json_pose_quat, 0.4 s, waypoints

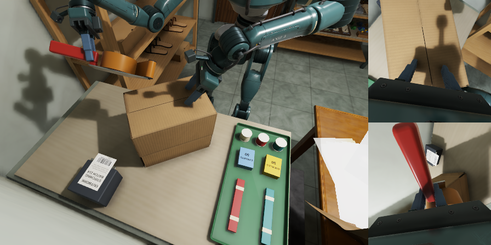R 649 -385 348, 64 37 -67, -55 -39 -74, 22. L 592 -89 246, 18 -50 -85, -94 -33 0, 61. Base. Camera 1000 55 682, -54 -22 -81, -36 93 -1
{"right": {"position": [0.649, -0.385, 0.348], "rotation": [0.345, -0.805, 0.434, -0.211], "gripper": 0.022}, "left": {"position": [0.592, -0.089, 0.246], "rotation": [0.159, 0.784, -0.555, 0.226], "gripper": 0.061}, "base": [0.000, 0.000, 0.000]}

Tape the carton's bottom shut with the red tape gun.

{"right": {"position": [0.695, -0.349, 0.385], "rotation": [0.319, -0.867, 0.089, -0.372], "gripper": 0.000}, "left": {"position": [0.592, -0.088, 0.238], "rotation": [0.157, 0.785, -0.556, 0.222]}}
